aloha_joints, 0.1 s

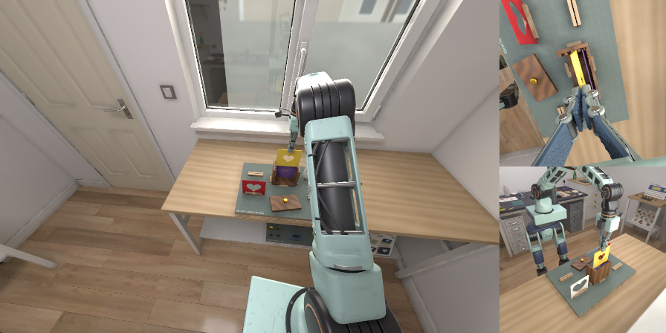R joints -17 48 -19 64 15 70 84, 652 78 253, 0 -1 -100, 100 9 0, 1. Torso joints 429. Base. Camera -1 151 767, 69 14 -71, 19 -98 0
[-0.302, 0.843, -0.335, 1.110, 0.258, 1.227, 1.466, 0.01, 0.429, 0.000, 0.000, 0.000]

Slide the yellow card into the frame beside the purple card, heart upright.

[-0.302, 0.847, -0.334, 1.112, 0.259, 1.221, 1.465, 0.00, 0.429, 0.000, 0.000, 0.000]
